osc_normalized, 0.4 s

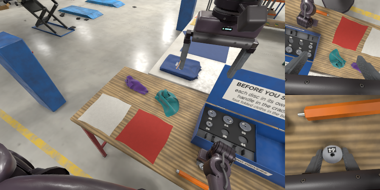R 380 -224 23, 0 0 -100, 20 98 0, 43. L 441 -54 550, 0 0 -100, 0 100 0, 110. Base. Head 17 49. Camera 129 22 759, 63 20 -75, 30 -96 0

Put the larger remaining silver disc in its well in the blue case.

[0.018, -0.005, 0.278, -0.015, -0.095, 0.001, 0.40, 0.000, 0.000, 0.000, 0.000, 0.000, 0.000, -1.00, 0.000, 0.000, 0.000, 0.000, 0.000]
